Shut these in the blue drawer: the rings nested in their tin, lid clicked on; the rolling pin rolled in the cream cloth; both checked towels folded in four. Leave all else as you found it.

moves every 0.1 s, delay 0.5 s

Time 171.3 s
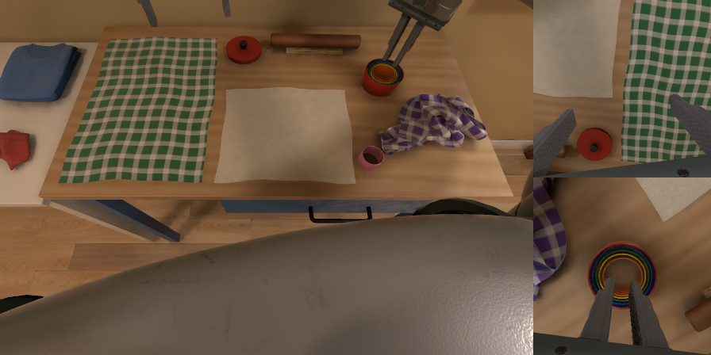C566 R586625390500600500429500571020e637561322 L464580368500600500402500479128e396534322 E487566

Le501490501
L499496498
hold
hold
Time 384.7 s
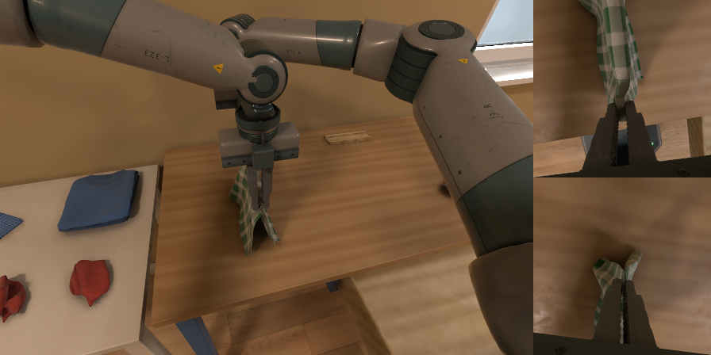C541 R487598390500600500598500520004e564532352 L497598338500600500598500520011e422502309 E486541

R496490515501511500500 L475490515500512500500
R496492516500512500500 L474492516500512501500
R496493516500512500500 L473494517500512501500
R496494515501512500500 L473495517500511500500
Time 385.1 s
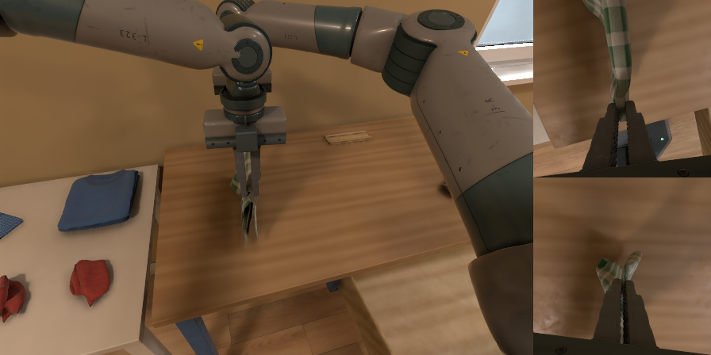C541 R487591394500600500600500507004e561529351 L490591341500600500600500508011e415502307 E486541

R496494515501512500500 L474495517501511500500
R496495513501511500500 L476495516501511500500
R497495511501511500500 L478495515501511500500
R499496509501510500500 L480496513500510500500
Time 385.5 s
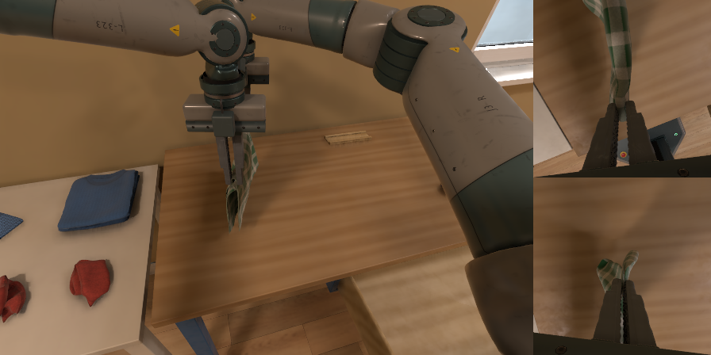C541 R486588400500600500600500494004e556528351 L482588347500600500600500494011e409504307 E486541

R501497507501510500500 L483497511500510500500
R502497504500509500500 L487497508500509500500
R503498501500508500500 L490498505500508501500e497503500
R503498500 L493498503
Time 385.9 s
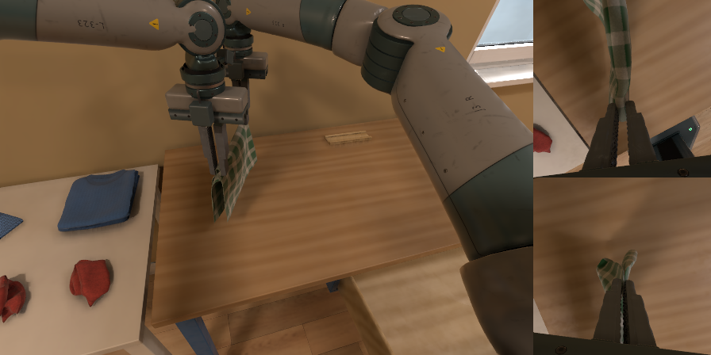C541 R485587404500600500598500482004e551528351 L475587352500600500598500482011e404507306 E486541

hold
hold
hold
hold
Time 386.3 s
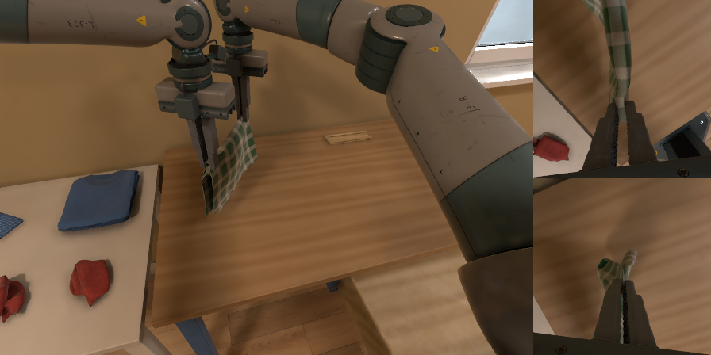C542 R485586406500600500596500472004e550528350 L470586356500600500596500472011e401509306 E486541

R500499498
hold
hold
hold
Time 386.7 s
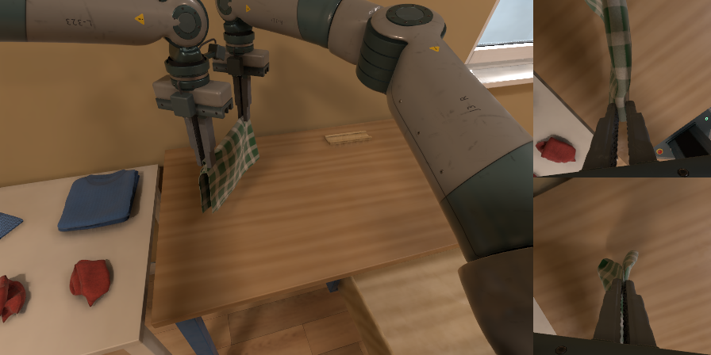C541 R486586407500600500595500469004e550527350 L469586356500600500595500470011e401508306 E486541

hold
hold
hold
hold
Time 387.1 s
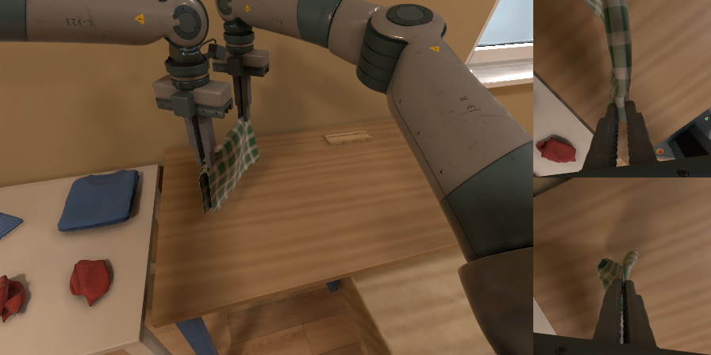C541 R486586407500600500595500469004e550527350 L469586356500600500595500470011e401508306 E486541

hold
hold
B500500496
B500500488
B500500478
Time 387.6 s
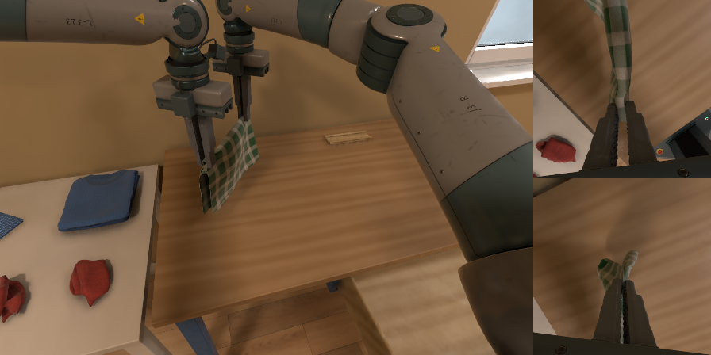C541 R486586407500600500595500469004e550527350 L469586356500600500595500470011e401508306 E486541

B500500467
B500500457
B500500448
B500500441
B500500434
B500500428
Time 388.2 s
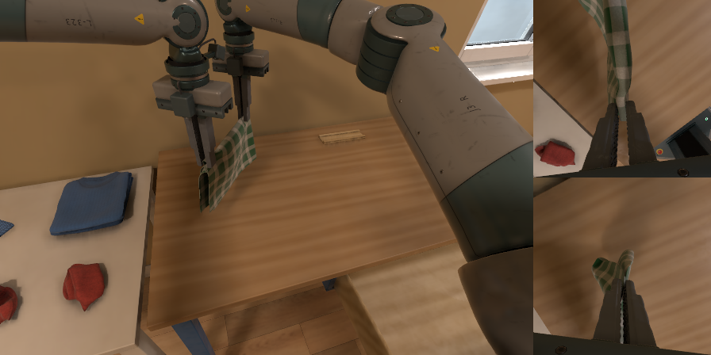C541 R486586407500600500595500469004e551527350 L469586357500600500595500470011e402508306 E486541

B500500423
B500500421
B500500420
B500500420
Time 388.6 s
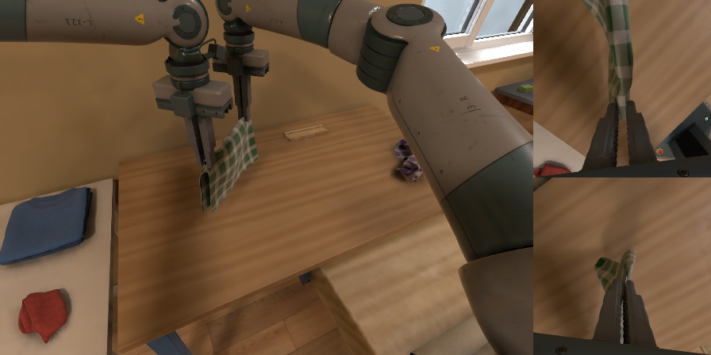C542 R486586407500600500595500469004e554527349 L469586356500600500595500470011e404508308 E486541

B499500422
L500499498501500499500 B499500426
B500500431
B500500437
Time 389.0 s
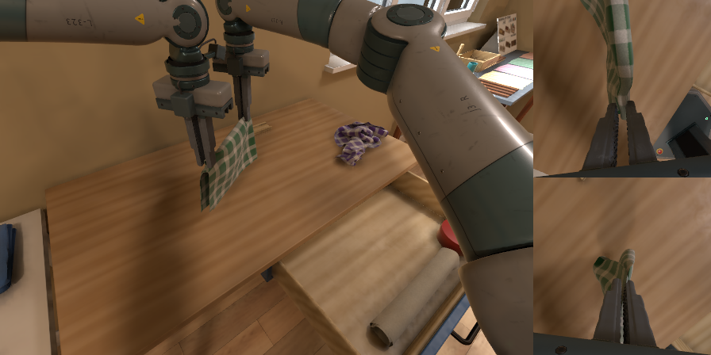C542 R486586407500600500595500469004e554527349 L469586356499600500595500470011e404508309 E486541

B500500444
R499499499500500499500 B500500453
B500500462
R499499498 B500500472
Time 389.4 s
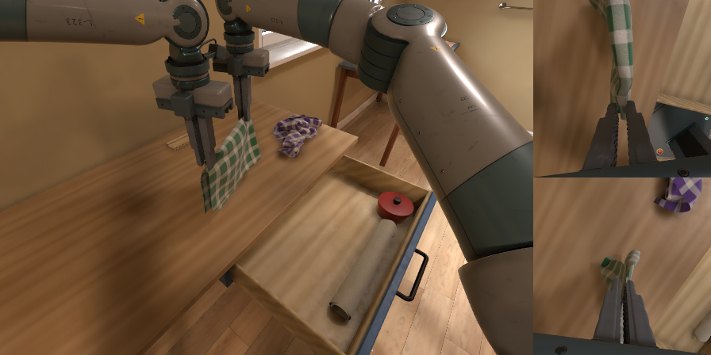C542 R486586407500600500595500469004e553527349 L469586356500600500595500470011e403508308 E486541

B500500483
B501500492
B508499490
B520496478
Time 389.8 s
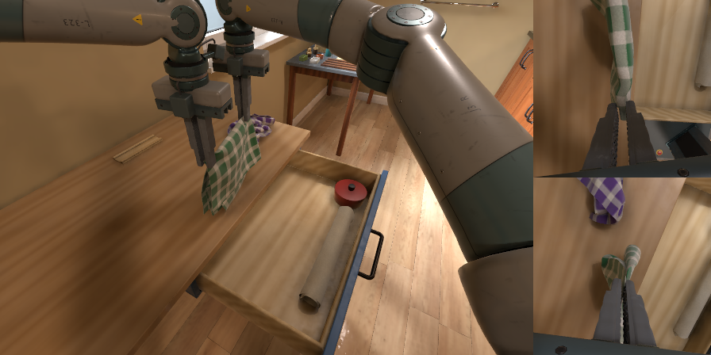C542 R486586407500600500595500469004e551527350 L469586356500600500595500470011e401508306 E486541

B530493466
B534491461
L503501502499500501500 B531492463
B523494472
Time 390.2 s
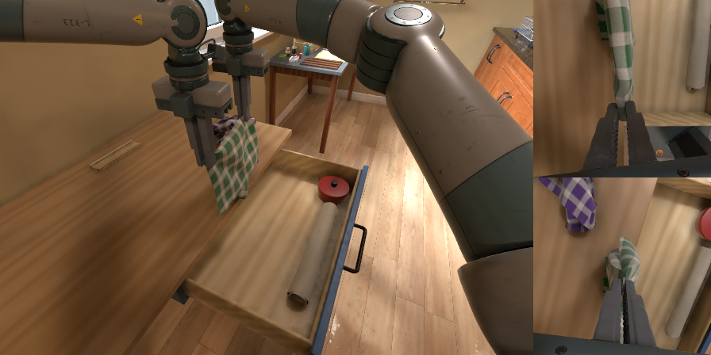C541 R486586407500600500595500470004e550528351 L469586356500600501595500470011e401509307 E486541

B511498486
hold
hold
hold
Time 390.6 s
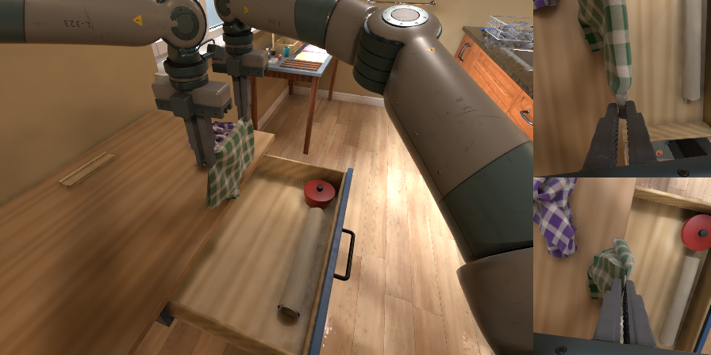C542 R486587407501600500595499469004e551528351 L469587357500600500595499470011e402509308 E486541

hold
hold
hold
hold
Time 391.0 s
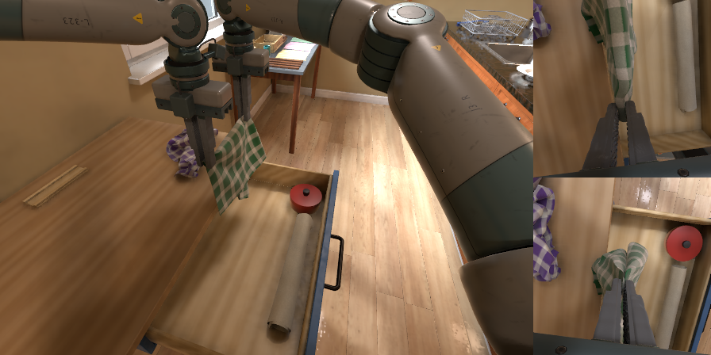C542 R486586406500600500595500470004e550527350 L469586356500600500595500470011e400508305 E486541

hold
hold
hold
hold
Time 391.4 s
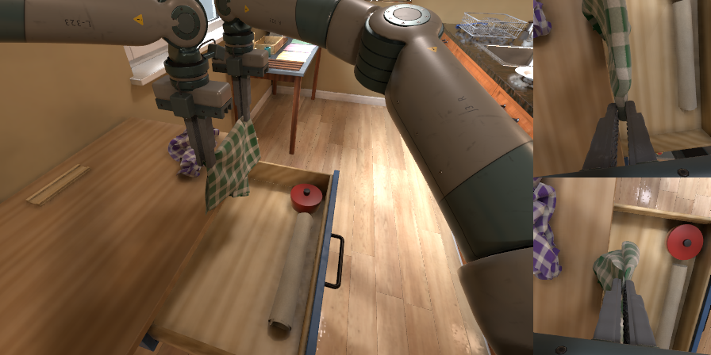C542 R486586407500600500595500469004e549528350 L469586356500600500595500470011e401509305 E486541

hold
hold
hold
hold
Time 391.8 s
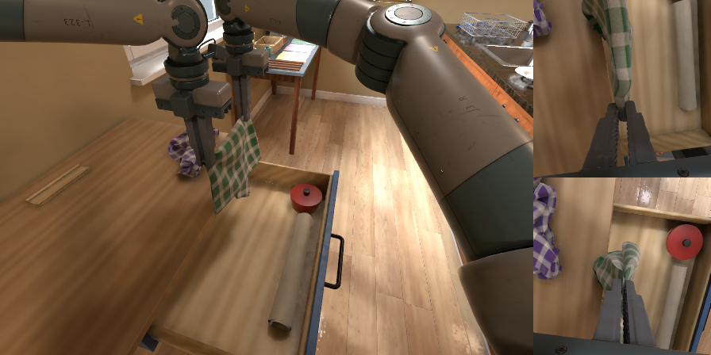C541 R486586407500600500595500469004e550527351 L469586356500600500595500470011e401508306 E486541

hold
hold
hold
hold
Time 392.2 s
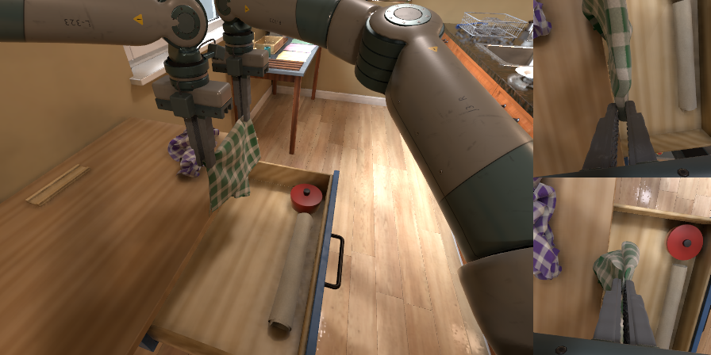C542 R486586407500600500595500469004e550527350 L469586356500600500595500470011e401508305 E486541

hold
hold
hold
hold
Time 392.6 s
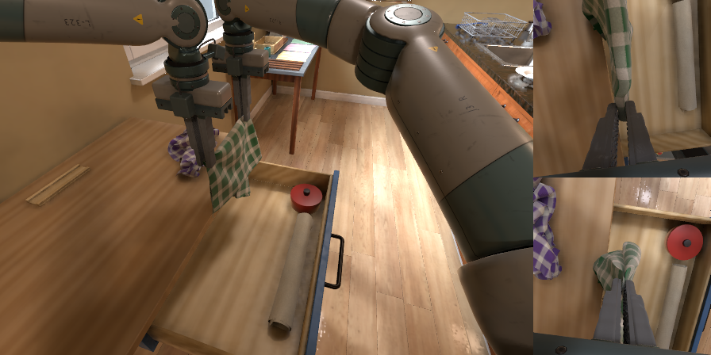C541 R486586407500600500595500469004e550527350 L469586356500600500595500470011e401508305 E486541

R500497498 L500498499
R500495498 L500496498
R500492498 L500492498
R500488497 L500488497
R500483496 L499483497
R499478496 L499479496
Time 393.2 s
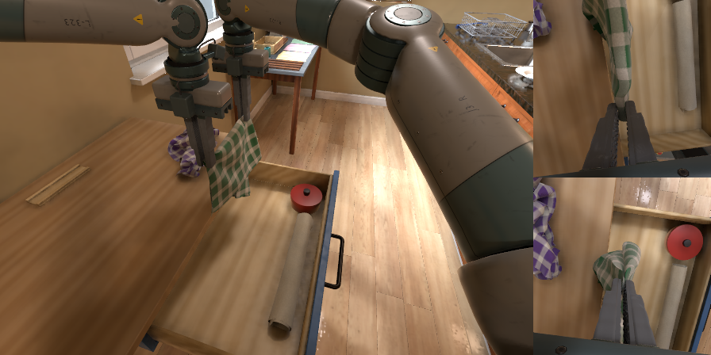C541 R486586407500600500595500469004e550527350 L469586356500600500595500470011e401508305 E486541

R499474495 L499475495
R498472494 L499472494
R498471492 L498471492
R496470491500499500500 L498470491500499500500
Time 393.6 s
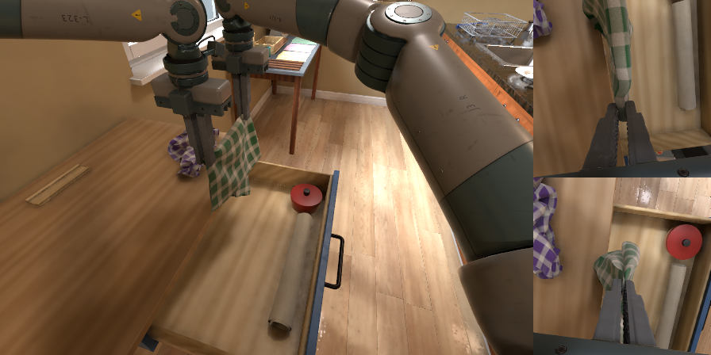C542 R486584406500600500595500469004e549527350 L469584356500600500595500470011e401508305 E486541

R494471489500497500500 L498471488500497500500
R491472487500495500500 L499472486500495500500
R489473485500494500500 L499474482500494500500
R487475483500493500500 L499475480500493500500
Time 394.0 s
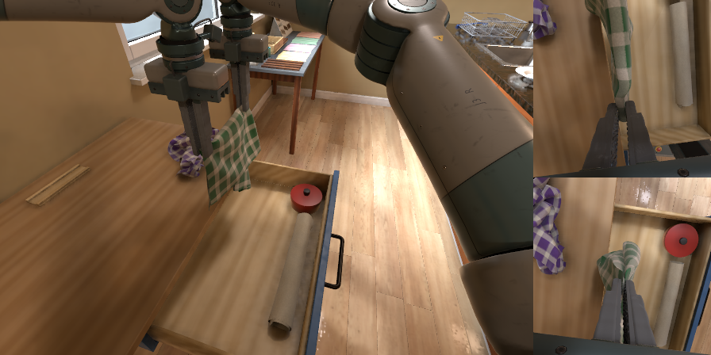C541 R485577406500600500595500469004e548523349 L468577355500600500595500470011e401504303 E486541

R484478481500492500500 L499477478499492500500
R483479480500491500500 L499479476499491500500
R481482478500491500500 L498482475499491500500e496485485
R480484477500491500500 L498484474500491500500
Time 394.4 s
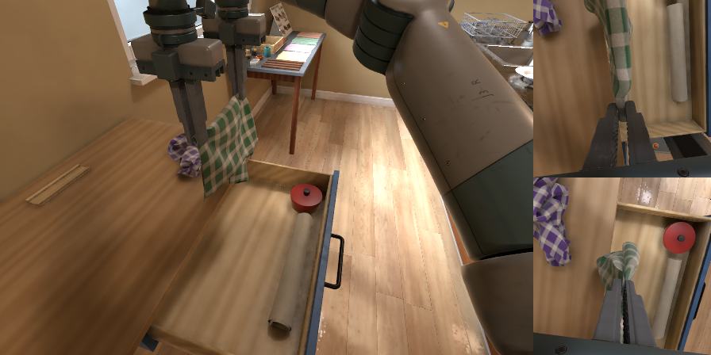C541 R483567402500600500596500473004e545517346 L468567351500600500596500473011e400499299 E486541

R479486475500490500500 L497486473500490500500
R479487475500490500500 L497487473500490500500
R478489474500490500500 L496489473500489500500
R477491474500490500500 L496491473500489500500
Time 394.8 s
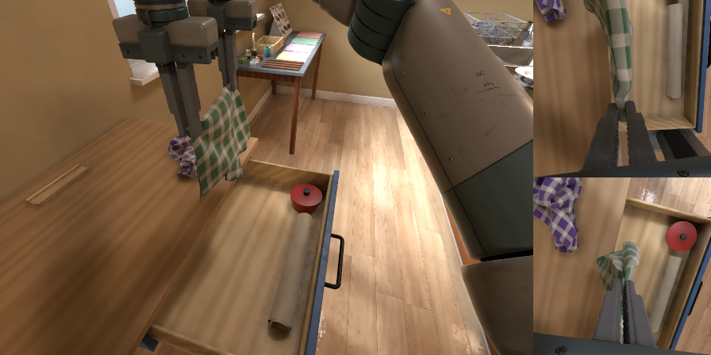C541 R478560397500600500598500482004e542513344 L467560345500600500598500482011e398493294 E486541

R476492473500489500500 L496493473499489500500
R476493473500489500500 L496493473499490500500
R476494472500489500500 L495495473499490500500
R477496472500490500500 L494495473500490500500
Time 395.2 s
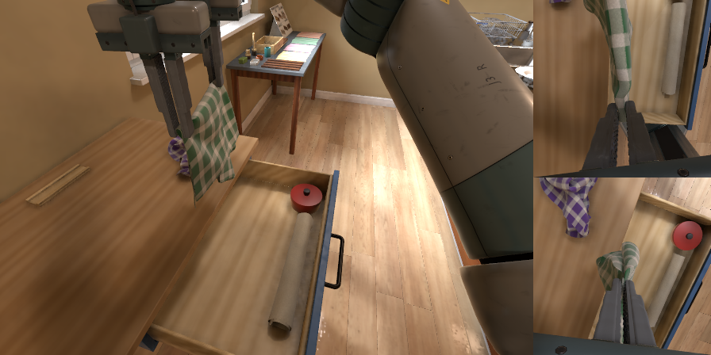C541 R471555390500600500600500493004e538511343 L466555337500600500600500493011e396488288 E486541

R478496474499491500500 L495496475500491500500
R479497476499491501500 L496496478500491500500
R482497479500491501500 L498497482500491500500
R485497483500492501500 L500498485499492500500
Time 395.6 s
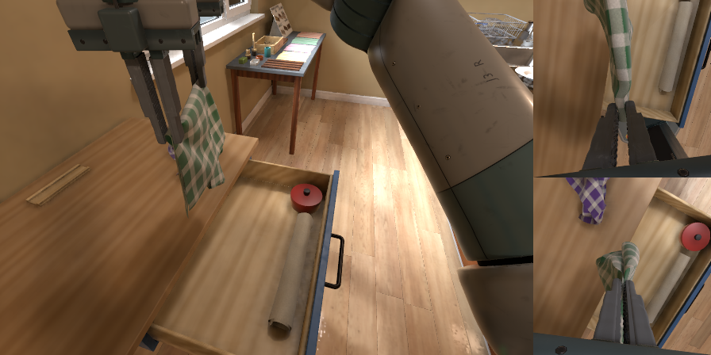C541 R463553381501600501600499505004e534509341 L465553328500600500600500505011e392485282 E486541

R488498487500493500500 L502498489499493500500
R491498490500494500500 L503498493500494500500
R495499494500495500500 L502499496500495500500
hold
